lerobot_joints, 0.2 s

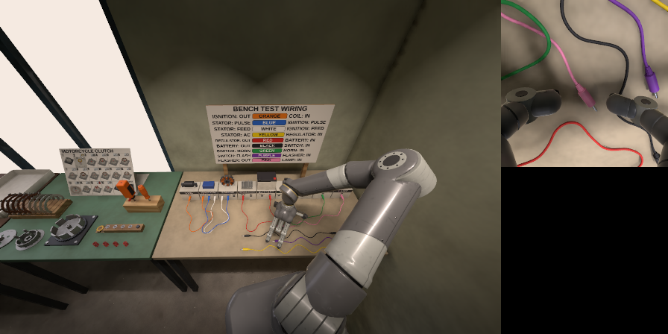R joints 64 59 50 122 -88 50 -111, 458 -142 32, -3 2 -100, -73 68 4, 45, tips 0 -36 158, 30 125 156, 0 33 160, -30 125 157. Torso joints 832. Base. Camera 21 137 907, 71 -17 -68, -23 -97 0
{"j1.pos": 64.2, "j2.pos": 59.0, "j3.pos": 49.9, "j4.pos": 122.2, "j5.pos": -87.7, "j6.pos": 49.5, "j7.pos": -111.2, "grip.pos": 30, "thumb_x.pos": 0.0, "thumb_y.pos": -35.6, "thumb_z.pos": 158.0, "index_x.pos": 30.3, "index_y.pos": 125.0, "index_z.pos": 156.5, "middle_x.pos": 0.0, "middle_y.pos": 32.8, "middle_z.pos": 159.9, "ring_x.pos": -30.3, "ring_y.pos": 124.7, "ring_z.pos": 157.0, "t1.pos": 831.6, "forward.pos": 0.0, "left.pos": 0.0, "turn_left.pos": 0.0}

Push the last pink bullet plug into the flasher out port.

{"j1.pos": 63.7, "j2.pos": 59.8, "j3.pos": 49.3, "j4.pos": 121.5, "j5.pos": -88.1, "j6.pos": 49.3, "j7.pos": -111.2, "grip.pos": 26, "thumb_x.pos": 0.0, "thumb_y.pos": -32.6, "thumb_z.pos": 158.0, "index_x.pos": 30.3, "index_y.pos": 125.0, "index_z.pos": 156.5, "middle_x.pos": 0.0, "middle_y.pos": 27.8, "middle_z.pos": 159.9, "ring_x.pos": -30.3, "ring_y.pos": 124.1, "ring_z.pos": 157.2, "t1.pos": 831.5, "forward.pos": 0.1, "left.pos": 0.0, "turn_left.pos": 0.0}
